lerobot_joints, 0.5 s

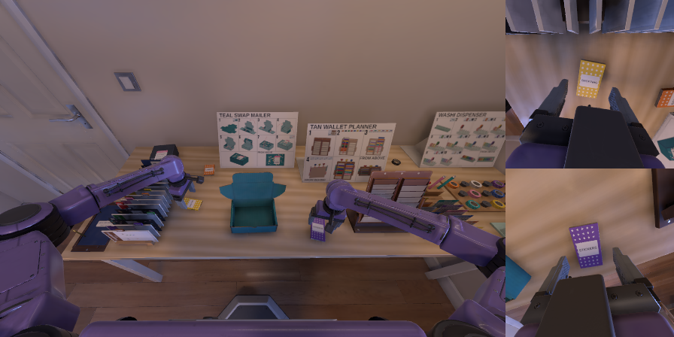R joints 67 68 90 115 -80 -91 91, 423 -282 59, -1 -2 -100, -24 -97 3, 84. L joints 79 52 81 86 -71 -86 140, 542 294 58, 0 0 -100, 98 -19 0, 79. Torso joints 799. Base. Head 0 48. Camera 129 0 714, 67 0 -74, 0 -100 0
{"right_j1.pos": 67.1, "right_j2.pos": 67.7, "right_j3.pos": 90.4, "right_j4.pos": 115.1, "right_j5.pos": -80.2, "right_j6.pos": -91.4, "right_j7.pos": 90.7, "right_grip.pos": 89, "left_j1.pos": 79.1, "left_j2.pos": 51.7, "left_j3.pos": 81.1, "left_j4.pos": 86.0, "left_j5.pos": -70.7, "left_j6.pos": -85.9, "left_j7.pos": 140.0, "left_grip.pos": 84, "t1.pos": 799.2, "forward.pos": 0.0, "left.pos": 0.0, "turn_left.pos": 0.0, "pan.pos": 0.0, "tilt.pos": 47.9}

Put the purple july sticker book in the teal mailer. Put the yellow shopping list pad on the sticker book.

{"right_j1.pos": 64.5, "right_j2.pos": 66.8, "right_j3.pos": 88.9, "right_j4.pos": 113.0, "right_j5.pos": -84.8, "right_j6.pos": -85.3, "right_j7.pos": 88.9, "right_grip.pos": 89, "left_j1.pos": 76.8, "left_j2.pos": 50.3, "left_j3.pos": 79.9, "left_j4.pos": 83.8, "left_j5.pos": -73.1, "left_j6.pos": -81.9, "left_j7.pos": 138.1, "left_grip.pos": 84, "t1.pos": 799.2, "forward.pos": 0.0, "left.pos": 0.0, "turn_left.pos": 0.0, "pan.pos": -0.1, "tilt.pos": 47.8}
